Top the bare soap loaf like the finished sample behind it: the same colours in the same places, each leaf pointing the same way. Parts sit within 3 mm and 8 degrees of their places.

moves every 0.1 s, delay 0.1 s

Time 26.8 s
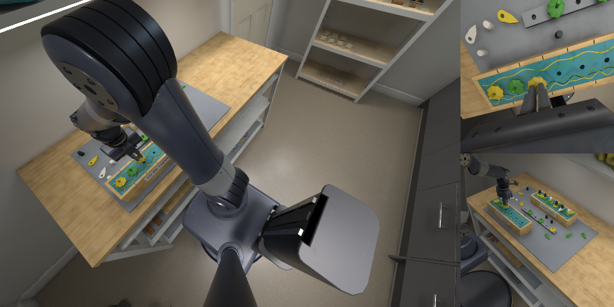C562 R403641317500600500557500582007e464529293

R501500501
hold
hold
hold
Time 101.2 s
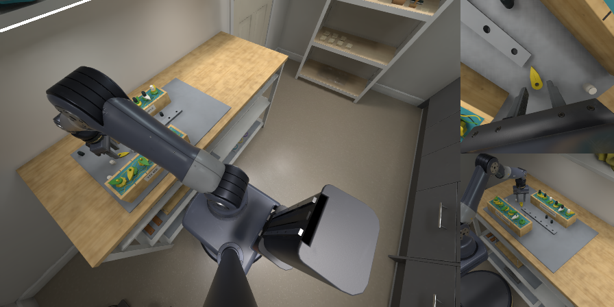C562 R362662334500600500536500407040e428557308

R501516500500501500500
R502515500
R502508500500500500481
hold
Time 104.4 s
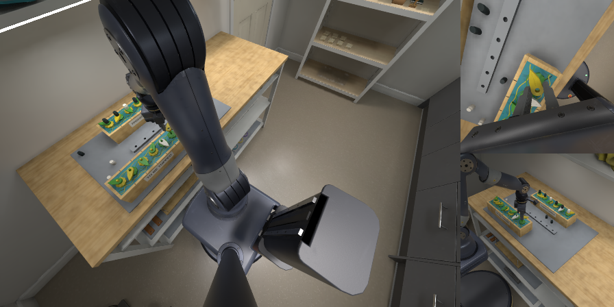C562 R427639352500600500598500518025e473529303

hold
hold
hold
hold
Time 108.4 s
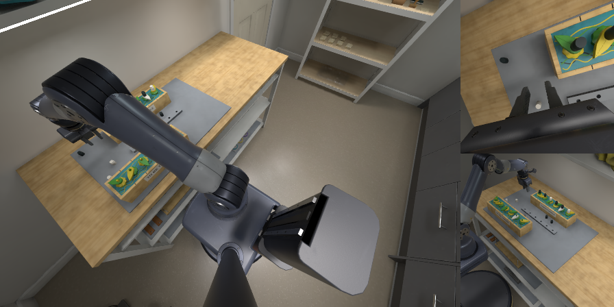C562 R344646340477597510557505582033e432552306

R443520493506486504500
R449520494506489503500
R459520495504492502500
R473517497502495502500
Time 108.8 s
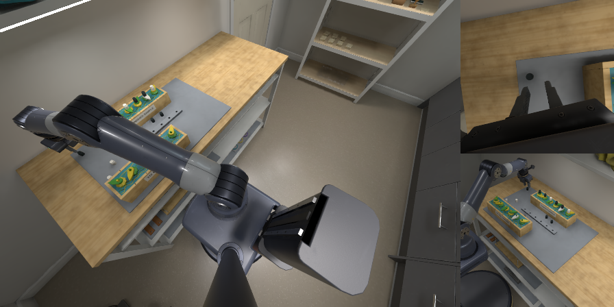C562 R319656336470595513540500592033e414576305

R485513499
R494507500
hold
hold
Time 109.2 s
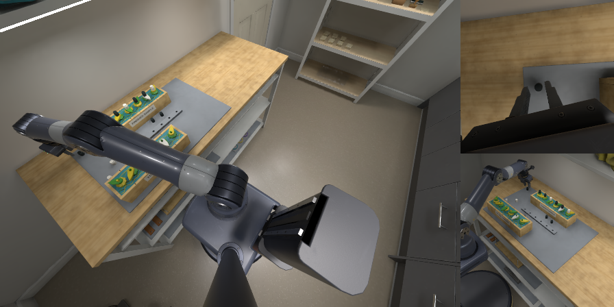C562 R314660335469594513538500593033e411583305

hold
hold
hold
R502498500
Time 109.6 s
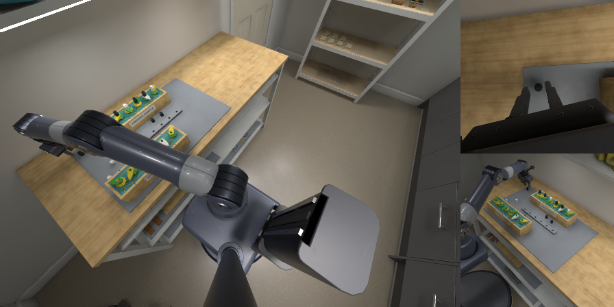C562 R314660335469594513538500593033e411582305

hold
hold
hold
R502511500
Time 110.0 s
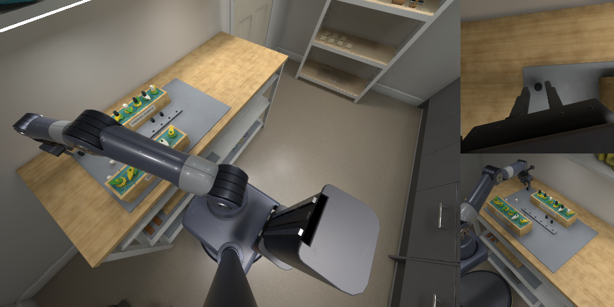C562 R315659335469594513538500593033e411582305

R502522500
R501519501
R501509501501500500481
hold
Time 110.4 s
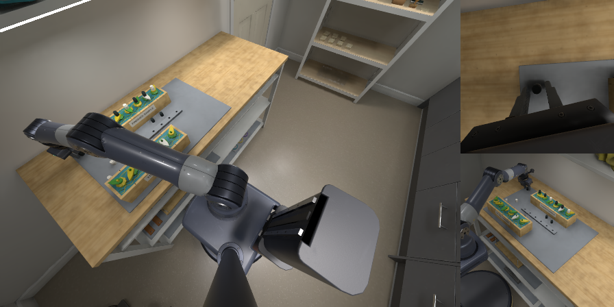C562 R315667336469594513538499592033e410585306

R502500499
hold
hold
hold
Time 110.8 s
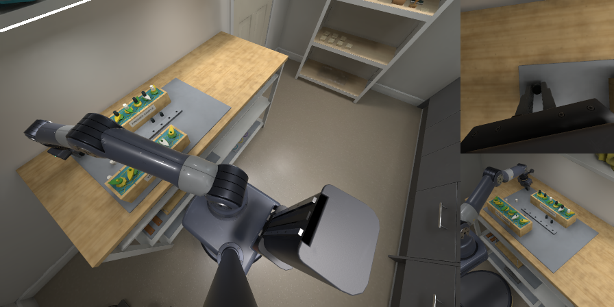C562 R315667335469594514538499593018e410585305

R501498500499500500495
R501491500
R504483499
R518474491500499501500
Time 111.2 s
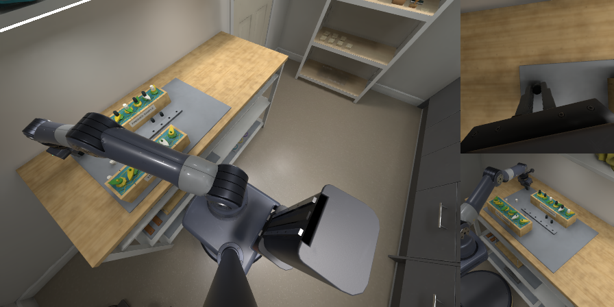C562 R315665335469594513538500593018e411585306

R534470482500498500500
R547468475500498500500
R552473472500497499500
R555475469500497499500
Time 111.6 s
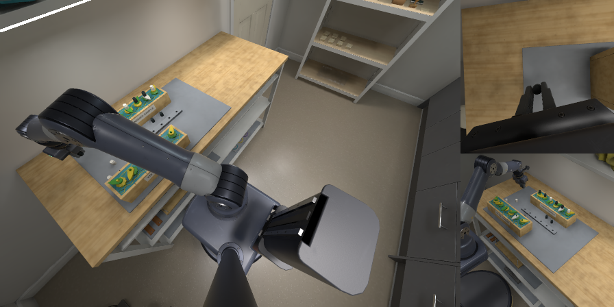C562 R330653327468594512536500593018e420564301

R556477469500497499500
R556479469500496500500
R556480469499496500500
R557482468499497499500
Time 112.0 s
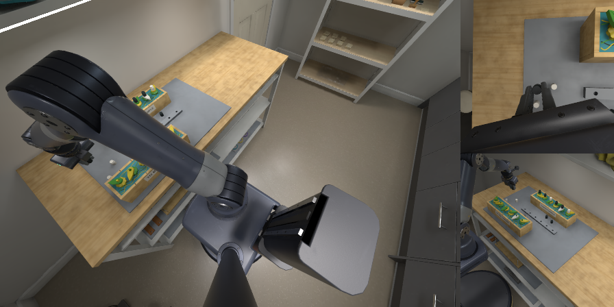C562 R353643314467594511530499595018e439543294

R557483469500497499500
R555486469500497499500
R551491472500498499500
R540499478
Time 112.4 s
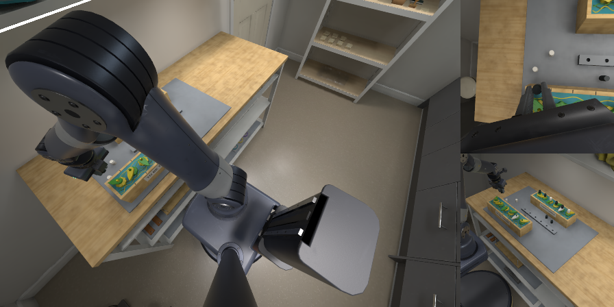C562 R377637301467594510526499596018e459530287

R528504484499499500500
R515504492
hold
hold
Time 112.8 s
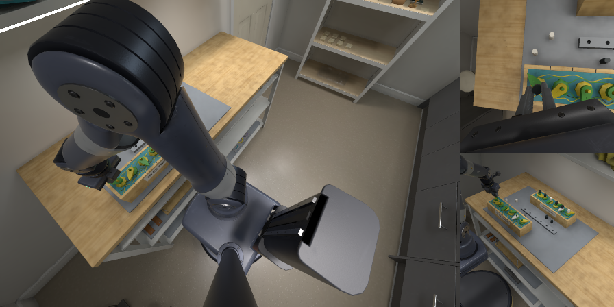C562 R387638295467594509525500597018e469527284

hold
hold
hold
R500500500
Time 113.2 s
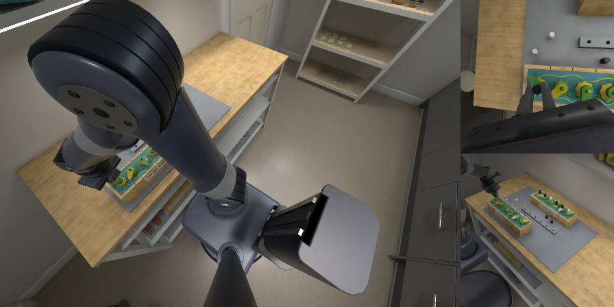C562 R387638295467594509525500597018e469527284

hold
R500500500
hold
hold
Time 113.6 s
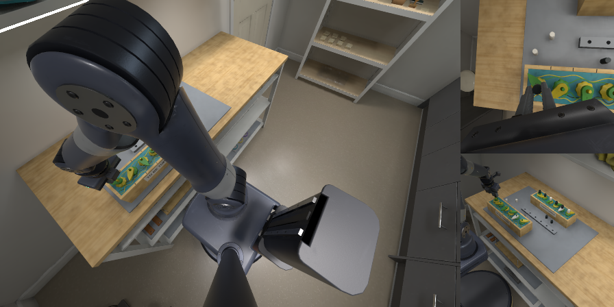C562 R387638295467594509525500597018e469527284

hold
hold
hold
R501504501
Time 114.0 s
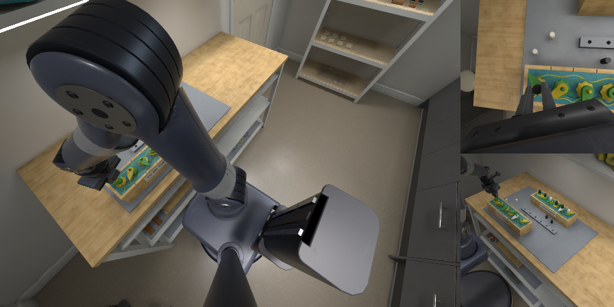C562 R387638295467594509525500597018e469527284

R501509501
R501510500
R501509500
R501508500
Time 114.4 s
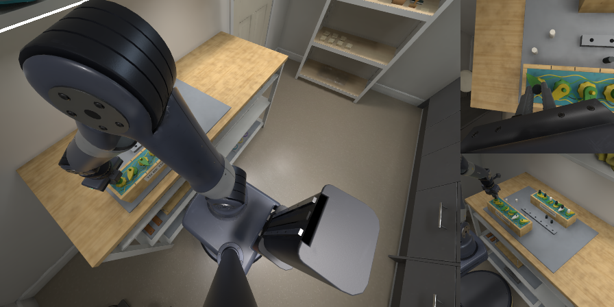C562 R387642295467594509525500597018e466528284

R500507501
hold
hold
R501500500
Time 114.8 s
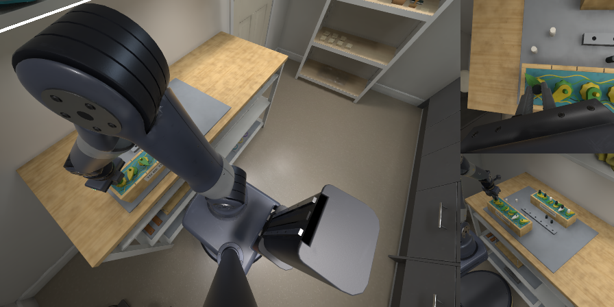C562 R387644295467594509525500597018e465528284

hold
R501500500500500500511
hold
hold
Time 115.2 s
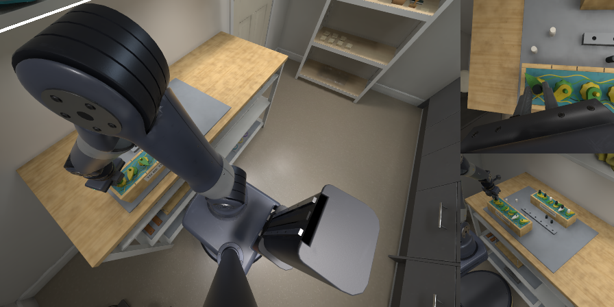C562 R387644295467594509525500597028e465528284

hold
R501497501
R501488501
R501478502
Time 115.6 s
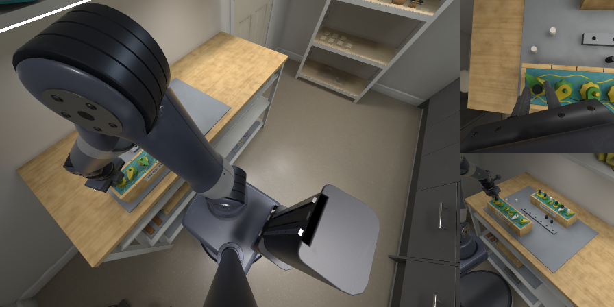C562 R387643295467594509525500597029e465528284

R503468512499501498500
R506465525498502495504
R509477539498502493500
R510492549498502493500
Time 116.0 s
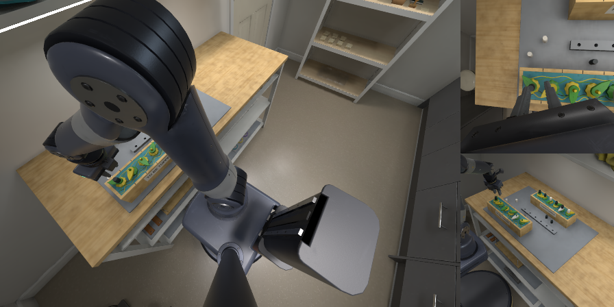C562 R389630302472596508527500596033e473526285

R510505552497503492500
R511513552497504491500
R511521550497503491500
R511526548498503492500
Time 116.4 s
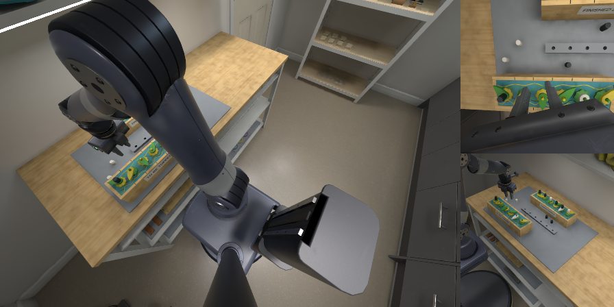C562 R393633324484599504531501595033e467528292

R510531545498503492500
R509534540499503492500
R508538533499503493500
R507539525499503495500
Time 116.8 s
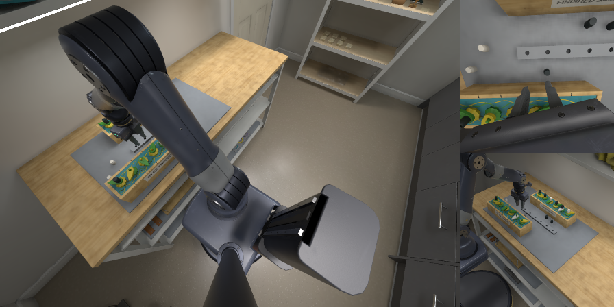C562 R397647343496600501535501594033e456535305

R505532515500502497500
R502522506
R501511501500500500500
hold
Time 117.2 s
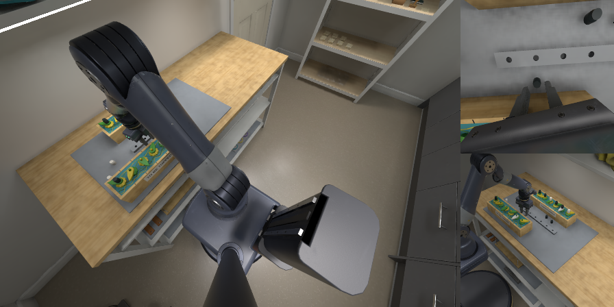C562 R398660348500600500537500593033e448543314

hold
hold
hold
hold
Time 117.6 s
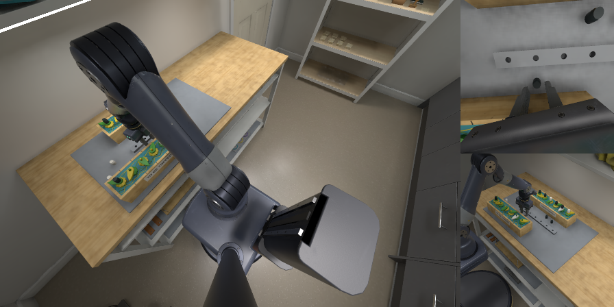C562 R398660348500600500537500593033e447543314

R501499499
hold
hold
hold
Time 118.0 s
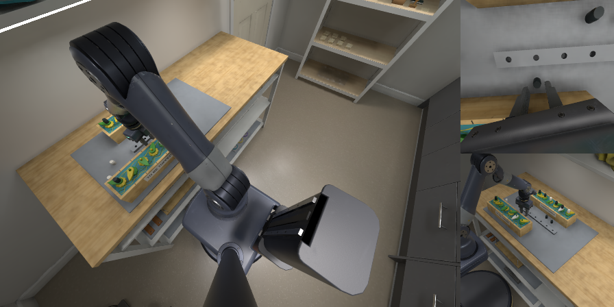C562 R398660348500600500537500593033e448543313

R501512500
R501523500
R501519500
R501508500500500500481
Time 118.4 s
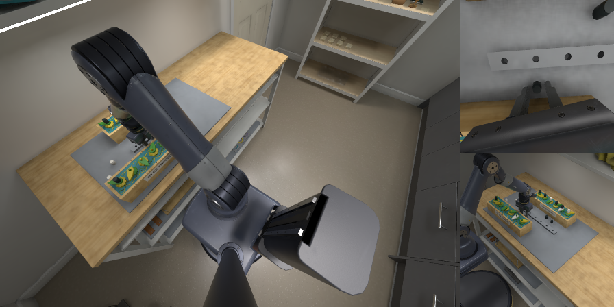C562 R398666348500600500537500593033e445545315

R501502500
hold
hold
hold
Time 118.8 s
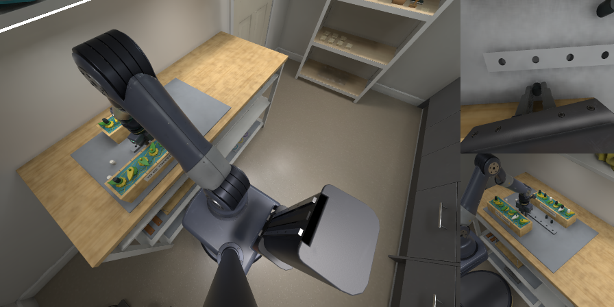C562 R398667348500600500537500593018e444546316

R501492500500500500495
R501482499
R500466494500499500500
R500454488500497500500
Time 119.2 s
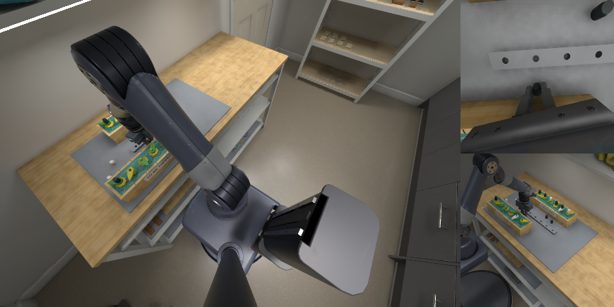C562 R398662348500600500537500593018e446544315

R499450476500496500500
R499453463500495500500
R498463452500495500500
R497474444500495500500
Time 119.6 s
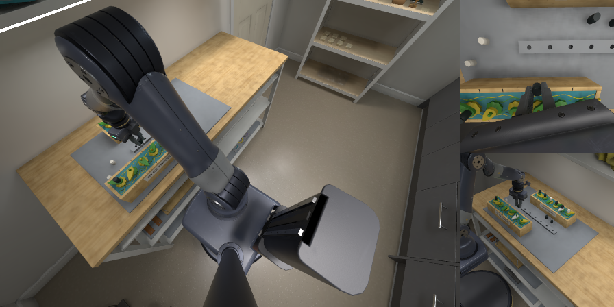C562 R397640333500600501530499595018e458533300

R497486443500496499500
R497495446499496500500
R498503457
R499506469499499500500
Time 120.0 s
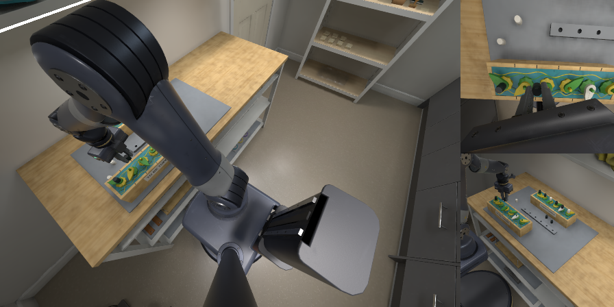C562 R396637312500600501525499597018e461530292

R500505484
hold
hold
hold
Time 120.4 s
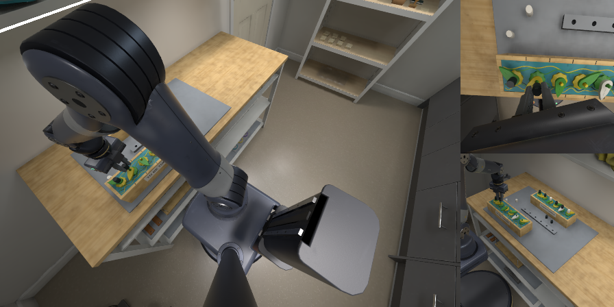C562 R396639306501600500525500597018e461530289

hold
hold
hold
R500500501
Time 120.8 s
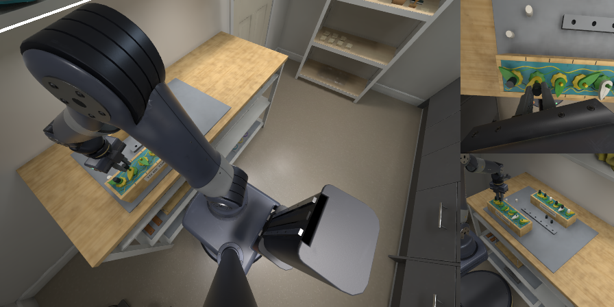C562 R396639306501600500525500597018e461530290

hold
hold
hold
hold
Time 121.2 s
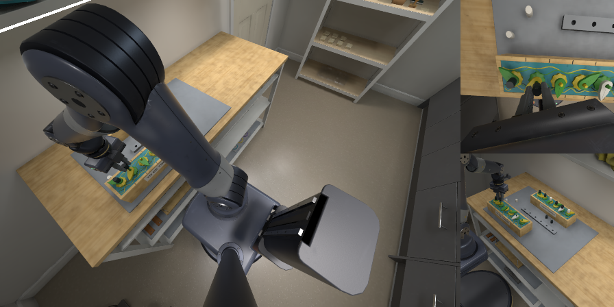C562 R396639306501600500525500597018e461530290

hold
hold
R501504500
R502508500
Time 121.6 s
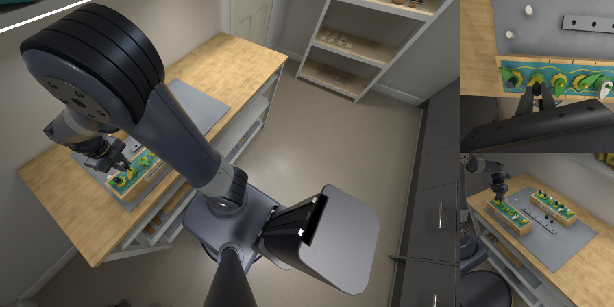C562 R396639306500600500525500597018e461530290

R502510500
R501509500
R500508501
R500507501
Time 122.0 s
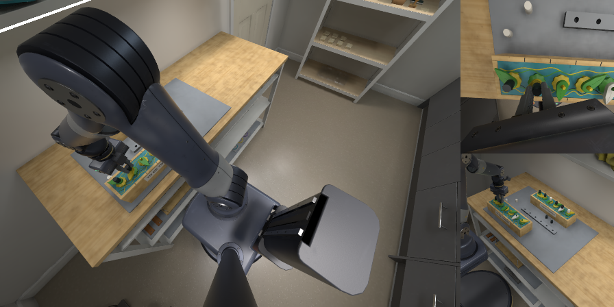C562 R396643306501600500525500597018e459531290

R501504500
hold
hold
hold
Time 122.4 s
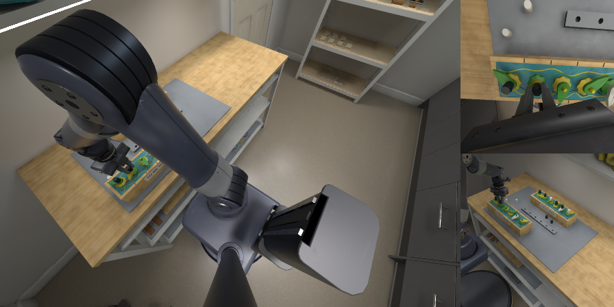C562 R396645306500600500525500597018e458531290

R501500501500500500511
hold
hold
R501500500
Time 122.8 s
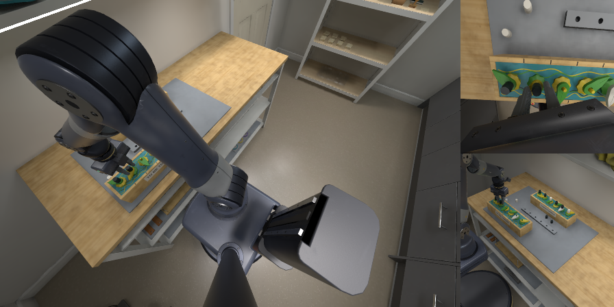C562 R396645306501600500525500597029e458531290

R501494500
R501483500
R494474500
R482469499500499500500
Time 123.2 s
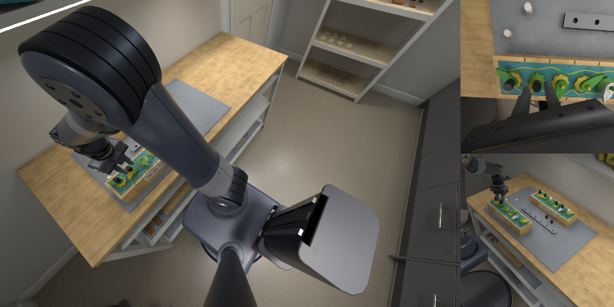C562 R396640306500600500525500597029e460530290

R468481499500499500504
R456507499500498500500
R451529498
R453540498500498500500
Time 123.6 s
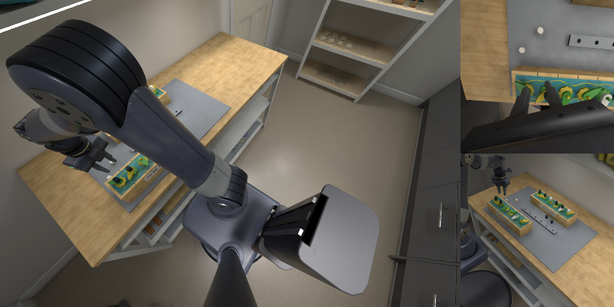C562 R380637306501600500523500597033e453533290

R461542499
R470541499500499501500
R480534499
R489524500
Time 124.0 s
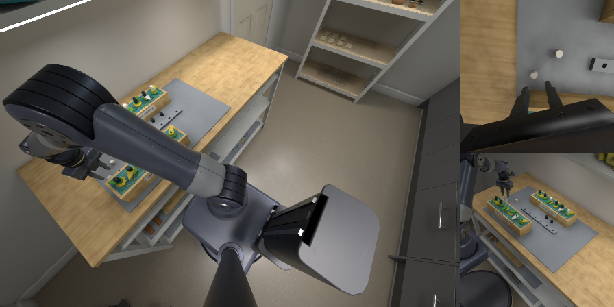C562 R365655305501600500521499598033e434546292

R496514500
R500505500
hold
hold
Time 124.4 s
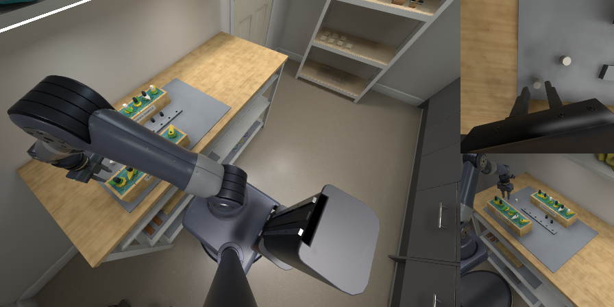C562 R362660305501600500521500598033e429551293

hold
hold
hold
hold
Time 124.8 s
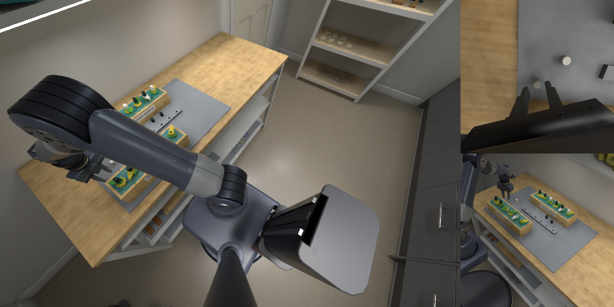C562 R362660305501600500521500598033e429551293

hold
R502511500
R502522500500499500500
R501519500
